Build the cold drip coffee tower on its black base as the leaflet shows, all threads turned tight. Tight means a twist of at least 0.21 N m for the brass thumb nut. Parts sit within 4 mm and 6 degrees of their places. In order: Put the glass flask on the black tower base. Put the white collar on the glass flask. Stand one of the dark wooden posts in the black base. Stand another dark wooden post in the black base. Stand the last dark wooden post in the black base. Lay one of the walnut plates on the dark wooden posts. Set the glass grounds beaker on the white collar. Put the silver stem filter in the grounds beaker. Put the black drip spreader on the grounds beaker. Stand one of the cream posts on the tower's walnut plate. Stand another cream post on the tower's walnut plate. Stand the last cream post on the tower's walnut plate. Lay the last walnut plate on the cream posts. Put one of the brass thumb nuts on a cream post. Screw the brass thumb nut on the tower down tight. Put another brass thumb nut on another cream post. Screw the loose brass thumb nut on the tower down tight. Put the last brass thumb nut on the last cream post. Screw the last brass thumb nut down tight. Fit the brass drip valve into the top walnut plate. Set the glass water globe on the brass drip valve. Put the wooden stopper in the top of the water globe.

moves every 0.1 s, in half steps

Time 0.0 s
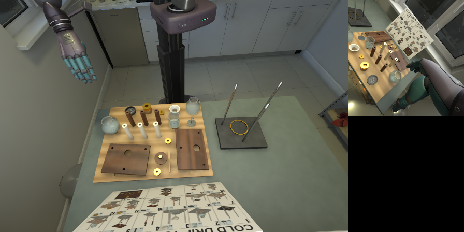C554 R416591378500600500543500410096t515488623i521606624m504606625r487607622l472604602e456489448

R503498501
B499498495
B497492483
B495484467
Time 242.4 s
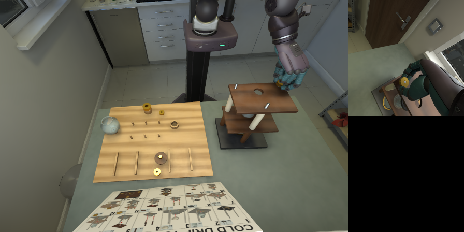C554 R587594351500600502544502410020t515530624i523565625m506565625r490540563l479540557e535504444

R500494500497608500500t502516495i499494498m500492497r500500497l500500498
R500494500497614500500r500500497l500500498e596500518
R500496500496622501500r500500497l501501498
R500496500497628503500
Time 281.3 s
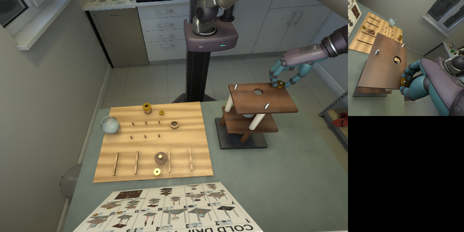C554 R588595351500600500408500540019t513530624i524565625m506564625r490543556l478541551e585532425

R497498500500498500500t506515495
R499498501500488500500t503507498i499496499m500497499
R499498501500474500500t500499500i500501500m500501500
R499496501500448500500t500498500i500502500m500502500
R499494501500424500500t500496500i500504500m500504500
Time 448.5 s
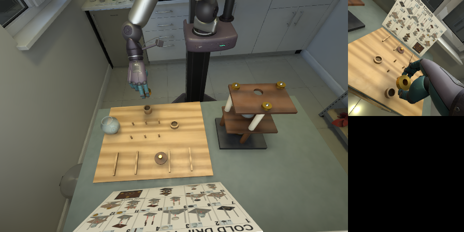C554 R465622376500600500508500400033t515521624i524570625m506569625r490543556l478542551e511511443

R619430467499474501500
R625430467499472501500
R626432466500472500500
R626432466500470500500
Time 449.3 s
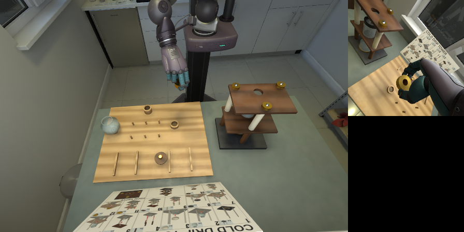C554 R504601364499600500538500407033t515521624i524570625m506569625r490543556l478542551e529502453

R626430466499472501500
R625432467499472501500
R623432466500472500500
R622432467500470500500
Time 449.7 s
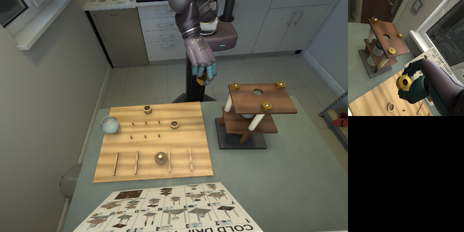C554 R524590358498600499552500414033t515521624i524570625m506569625r490543556l478542551e534501456

R623430466500470500500
R623432466499472499500
R623432466499472499500e523502483
R623434466500472500500
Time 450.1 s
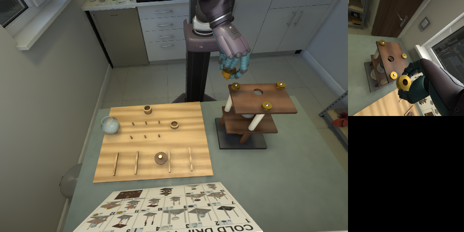C554 R543580353499600499565500424033t515521624i524570625m506569625r490543556l478542551e537501455

R619440467499472501500
R613454470499474501500
R595488474499478499500t500517496i498492498
R575522479499482499500
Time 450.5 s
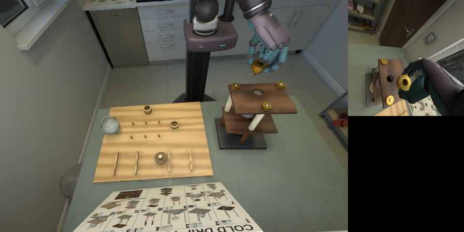C554 R562572347498600498575500434033t515521624i524570625m506569625r490543556l478542551e540502450

R550558488
R526576495500494500500
R508574500
R501556501
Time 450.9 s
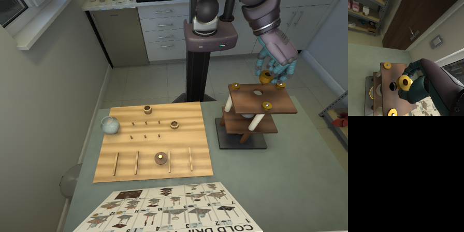C554 R568582345498600499578500438033t515521624i523570625m506569625r490543556l478542551e541504445

R499534501
hold
hold
hold
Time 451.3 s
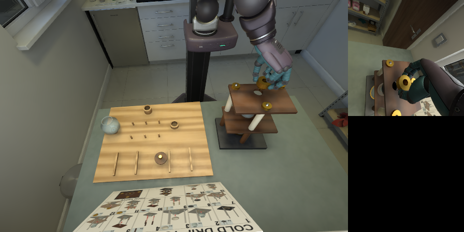C554 R568587345498600498578500438033t515521624i523570625m506569625r490543556l478542551e540504443

hold
hold
hold
R496498504
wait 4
R497500503
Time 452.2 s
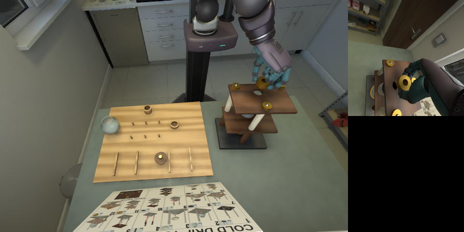C554 R568587345498600498578500438033t515521624i523570625m506569625r490543556l478542551e540504443

R499506504
R499512504
R499518504
R499528501
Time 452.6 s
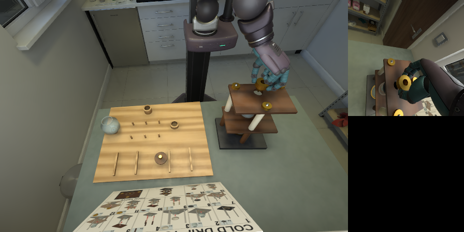C554 R568589346498600498578500438033t515521624i523570625m506569625r490543556l478542551e540505443

R499536501
R499536501
R499530504
R499518504
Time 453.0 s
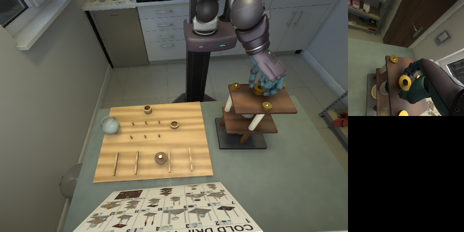C554 R568595345498600498578500438033t515521624i523570625m506569625r490543556l478542551e540506441

hold
hold
R499500501
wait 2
Rt500509499i500496500m500496499
Rt500501500i500501500m500500501
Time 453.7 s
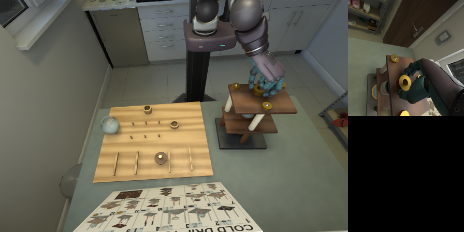C554 R568596345498600498578500438034t514521624i523570625m506569625r490543556l478542551e540506440

Rt500498500i500502500m500502500
Rt500497500i500505500m500504500
Rt500491500i500511500m500514500r500499502l500499501
Rt501477499i500526500m500528499r500496503l500498504
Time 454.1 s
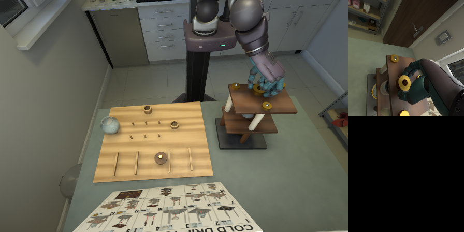C554 R568595345498600498578500438043t514516624i523575625m506574626r490543556l478541551e540506440

Rt501471498i500536497m500537497r500499505l500499503
Rt500482499i499531495m500533495r500499503l501499505
Ri500510498r500501505
Rt500501501i500495502m500497501l501499504
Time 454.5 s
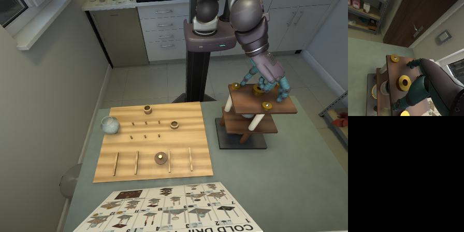C554 R568596345498600498578500438096t515490623i523611622m506615621r490541562l479539557e540506440

Ri501491504m500489504l500500502
R497496503m500489503r500500502
R499484501l500500501
R499462501m500497501r500499501
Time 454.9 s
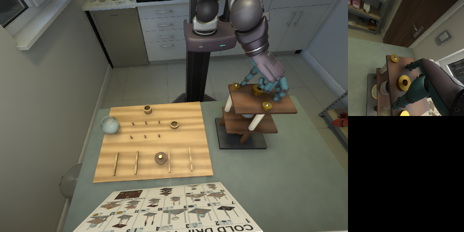C554 R568595345498600498578500438095t515492624i524601626m506603625r490541565l478539559e540506440

R497444503r500499501
R494434503
R479440504500502500500
R456454504500506500500
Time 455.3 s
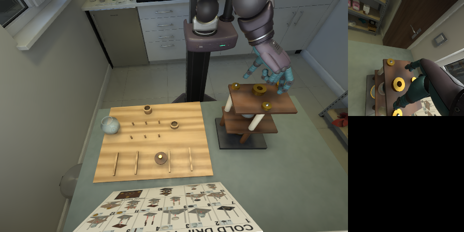C554 R567587345498600498578500438094t515492624i524600626m506602626r490540566l479539560e540504444

R425476504500512500500
R392500505499518499500
R368520506499522499500
R356532507501524499500
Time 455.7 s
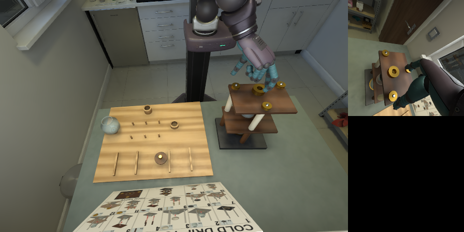C554 R553585346498600498573500432094t515492624i524600626m506602626r490540566l479539560e537503446

R350534507501526499500
R350536507501526499500
R349536506500526500500e469510483
R349536506500526500500e468514479
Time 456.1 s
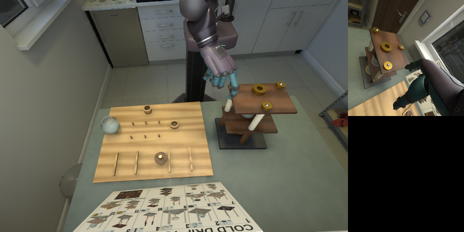C554 R530590346499600499563500422094t515492624i524600626m506602626r490540566l479539560e531504445

R349534506500526500500
R350536507500524500500
R350534507500524500500
R349536509500526500500
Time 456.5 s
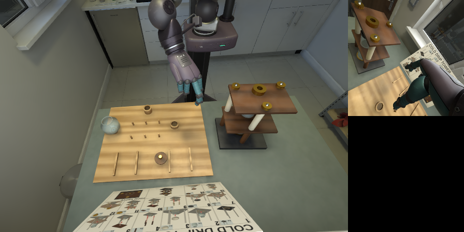C554 R506596347499600499552500414094t515492624i524600626m506602626r490540566l479539560e525507441

R349534506500526500500
R350536507500526500500
R350536507500524500500
R350536507500526500500
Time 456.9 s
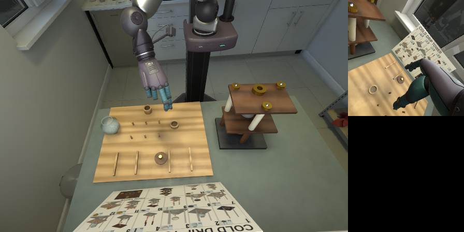C554 R482602348500600500539500408094t515492624i524600626m506602626r490540566l479539560e516512436

R350534507500526500500e438548466
R351534506500526500500
R351534506500526500500
R351536506499524501500
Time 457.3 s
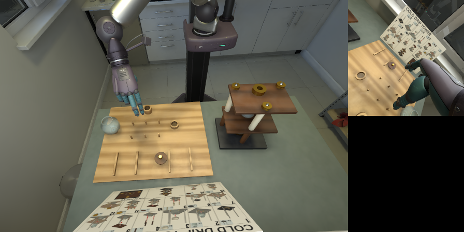C554 R458608348500600500526500403094t515492624i524600626m506602626r490540566l479539560e505520431

R351536509499524501500
R351536509500526500500
R359538507500524500500
R368542506500524500500
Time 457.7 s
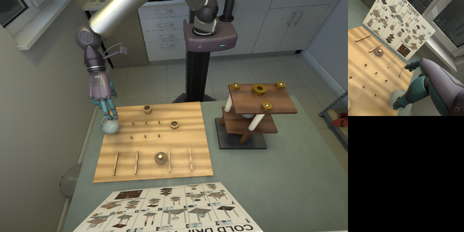C554 R435614349500600500512500401094t515492624i524600626m506602626r490540566l479539560e493532427

R392554505499518501500
R425570504499514501500
R458576505
R482566504e482542487
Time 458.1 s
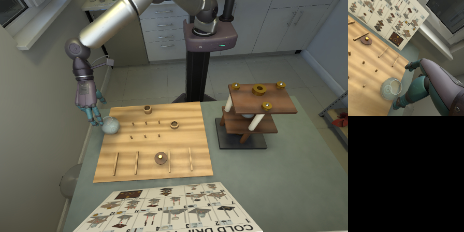C554 R420624349500600500504500400094t515492624i524600626m506602626r490540566l479539560e484545425

R494544503
R501524501
hold
hold
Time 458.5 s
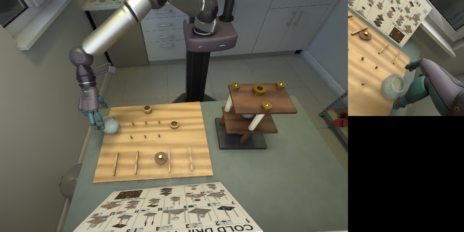C554 R419630350500600500503500400094t515492624i524600626m506602626r490540566l479539560e483548424

R501498501
hold
R501500501
R501512501
R503528503
R503542503
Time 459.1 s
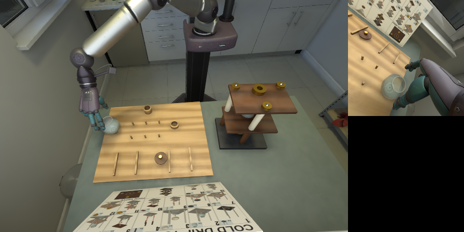C554 R419632349500600500503500400094t515492624i524600626m506602626r490540566l479539560e483549424

R503552503
R503556503
R501554501
R503546503
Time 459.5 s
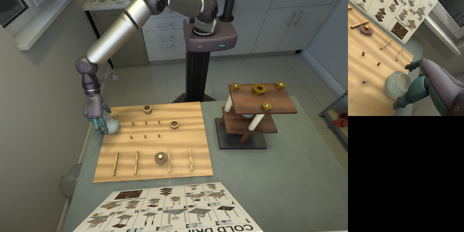C554 R419640350500600500503500400094t515492624i524600626m506602626r490540566l479539560e481553423

R501534501
hold
hold
hold
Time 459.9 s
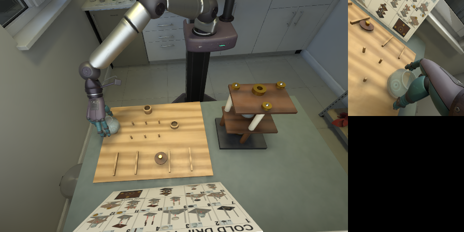C554 R419645349500600500503500400094t515492624i524600626m506602626r490540566l479539560e480555423

R503498503
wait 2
Rt500505500i500499499m500496499
Ri500499499
Rt500504500i500500499m500495500
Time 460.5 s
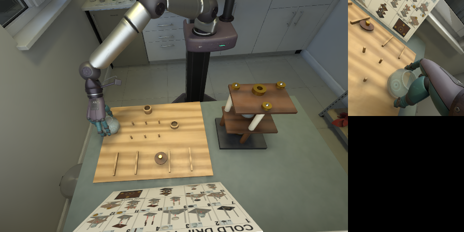C554 R419645350500600500503500400086t515497624i523596627m506598625r490540566l479539560e480555423

Rt500504500m500494501
Rt500505500i500508498m500494500
Rm500495500
Rt500504500m500495500
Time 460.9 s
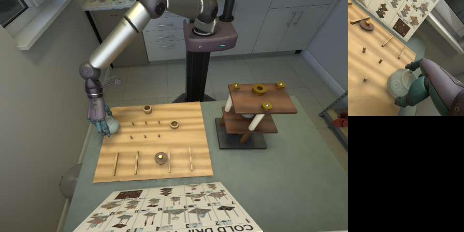C554 R419645350500600500503500400081t515501624i523602625m506592625r490540566l479539560e480555423

Rt500499500m500495500
Rt500507501i500497501m500497500r500500499l500500499
Rt500517500i500493502m500494499r500500497l501500497
Rt501525499i500490502m500491499
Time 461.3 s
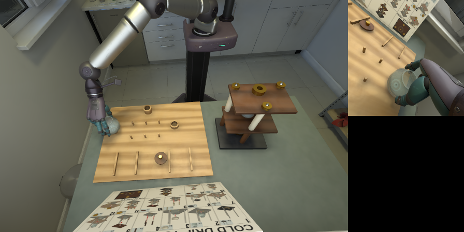C554 R419645350500600500503500400075t516505625i523598627m506592625r490540564l479539558e480555423

Rt500521499m500489499r500500497l501501497
R503488500t500520499i500494501m500484499r500500497
R504472499r500500497l500500498
R504450499r500500497l500500498
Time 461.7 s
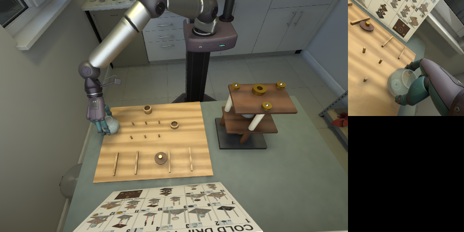C554 R419643349500600500503500400073t516505625i524595627m506592625r490540560l479540555e480555423

R504430501t500521499l500500498
R503428503r500501497l500501498
R503438503
R503458503
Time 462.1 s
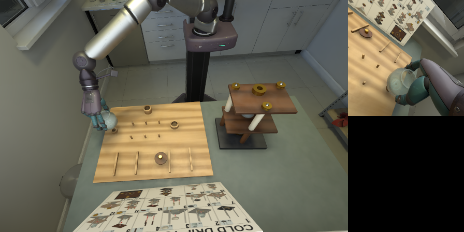C554 R420633349500600500503500400072t516506625i524595627m506591625r490541557l479541553e482549424

Rr499501499l500501498
hold
hold
Rr500501499
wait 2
R503496503
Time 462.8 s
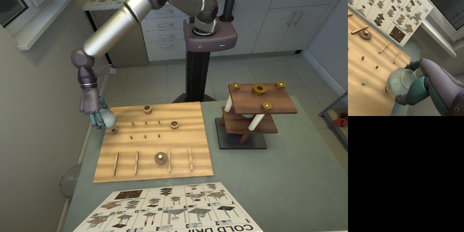C554 R420631349500600500503500400072t516506625i524595627m506591625r490542556l478542551e483548424

R506486503
R513470502
R534456500
R565448501
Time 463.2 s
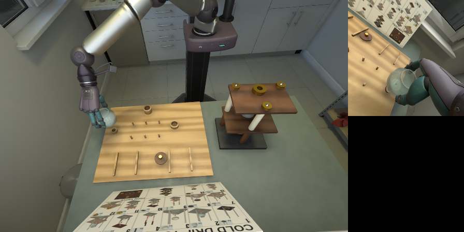C554 R421628349500600500503500400072t516506625i524595627m506591625r490542556l478542551e484545425

R596444501e568414503
R619440501t499521498m501485498r500501500
R632438500
R634438500501500499500
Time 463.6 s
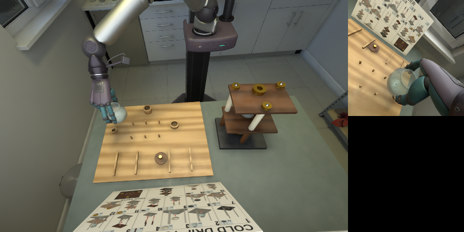C554 R437620349500600500503500400072t515506625i524595627m506592625r490543556l478542551e496531426

R637438500
R637438500
R640436500
R640436500
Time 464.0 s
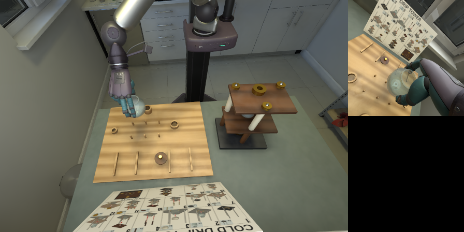C554 R459610348500600500503500400072t515506625i524595627m506592625r490543556l478542551e510518431

R637436500
R637438500
R637438500
R637438500499500499500
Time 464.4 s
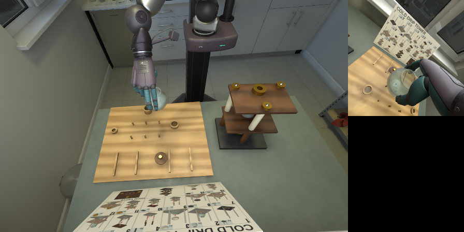C554 R478602348500600500503500400072t515506625i524595627m506592625r490543556l478542551e523509438

R637438500e579464549
R637438500
R637438500
R637438500501500499500
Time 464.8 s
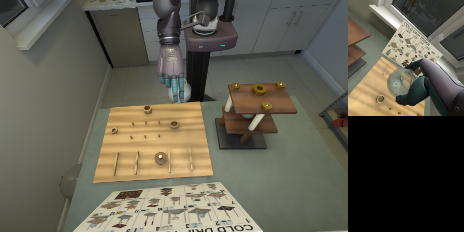C554 R502591347501600500503500400072t515506625i524595627m506592625r490543556l478542551e535503447

R634438500t501520499i498495501
R634438500
R634438500
R636436498
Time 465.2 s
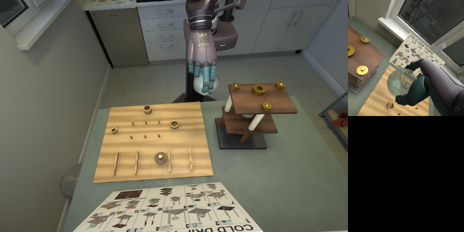C554 R521583347501600500503500400072t515506625i523595627m506591625r490543556l478542551e543500455

R636436498
R636438498
R634438500
R632440500
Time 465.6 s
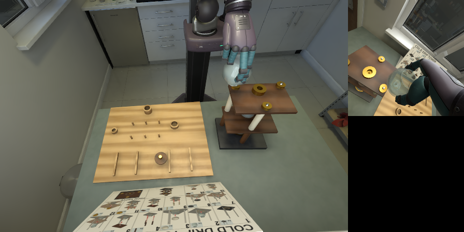C554 R545572346501600500503500400072t515506625i523595627m506591625r490543556l478542551e547499460

R622452501
R605470501
R579502501499500499500
R552540502
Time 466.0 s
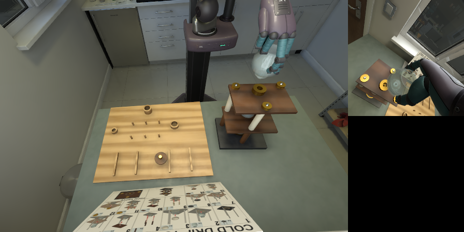C554 R563566346501600500503500400072t515506625i523595627m506591625r490543556l478542551e550499460

R528558503
R511558503
R503540503
R499522504
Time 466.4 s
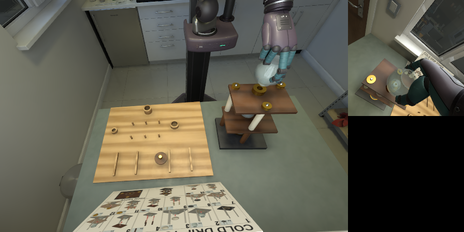C554 R567575346501600500503500400072t515506625i523595627m506591625r490543556l478542551e552500459

hold
R497502503
hold
hold
R497502503
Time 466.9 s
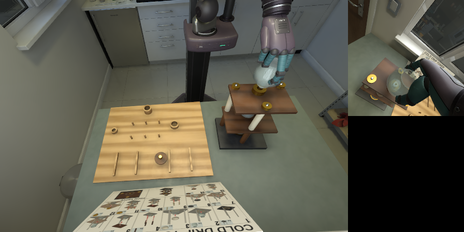C554 R567577346501600500503500400072t515506625i523595627m506591625r490543556l478542551e552500458

R497504503
R497506503
R497506503
R497510503
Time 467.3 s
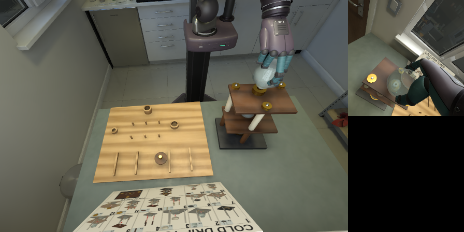C554 R567578346501600500503500400072t515506625i523595627m506591625r490543556l478542551e552500458

R497514503
R499518501
R500518500
Rt500521499i500496501
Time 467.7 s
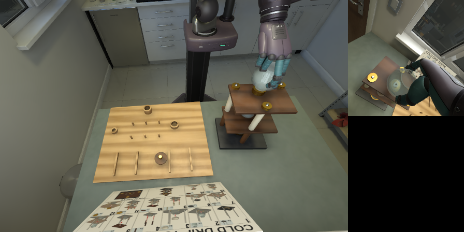C554 R567580346501600500503500400072t515506625i523595627m506591625r490543556l478542551e552500457

R500506500
hold
hold
Rt500516499i499496500m500489499
Rt500505500i500499500m500496500
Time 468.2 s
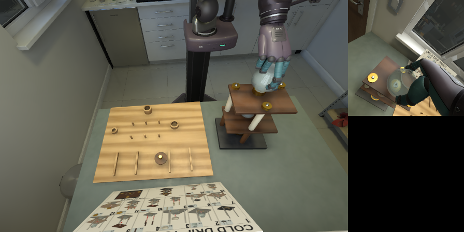C554 R567581346501600500503500400073t515505625i524596627m506591625r490543556l478542551e553501457

Rt500499500i500501500m500501500
Rt500498500i500502499m500504500
Rt500496500m500506500
Rt501490500i500506498m500508500r500498503l500499504
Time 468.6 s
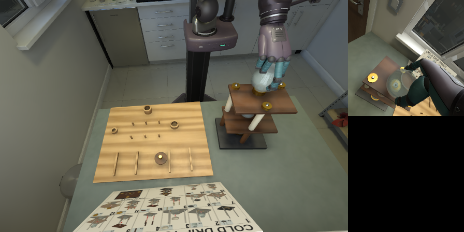C554 R567581346501600500503500400081t515500624i524595627m506596626r490543556l478542551e553501457

Rt501490500i500511497r500499503l500499503
Rt500495500i500513496r500498506l501498506
Ri500508498r500500504l500499503
R497496503i500501500r500500504l500500503
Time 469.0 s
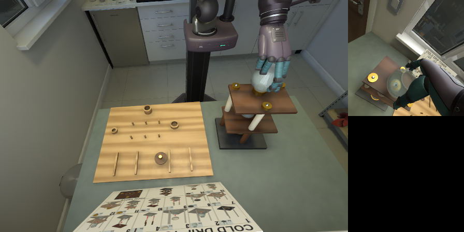C554 R567581346501600500503500400096t515492624i524606624m506600625r490541562l478539557e553501457

R497494503t500501500i500496501r500500502l500500502
R497480503i500494501r500500502l501499502
R497466503r500500502l501500501
R497452503i500502499l501500501
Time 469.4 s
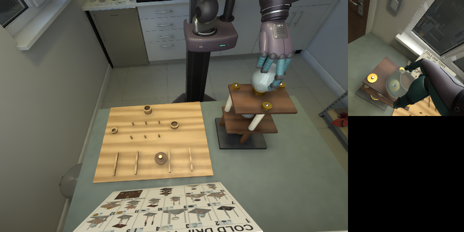C554 R567579346501600500503500400090t515493624i523596627m506600625r490541565l479539559e552500457

R499446501r500499501
R500452503
R500464503
R497478503
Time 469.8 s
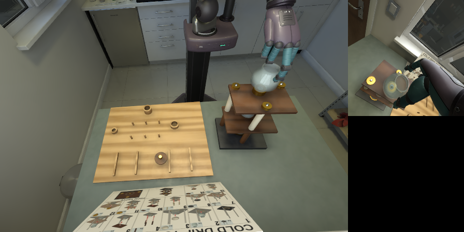C554 R568572346501600500503500400090t515493624i523597627m506600625r490540566l479539559e551500459

hold
R497494503
hold
hold
R497482503t500512500i501496498m500489500
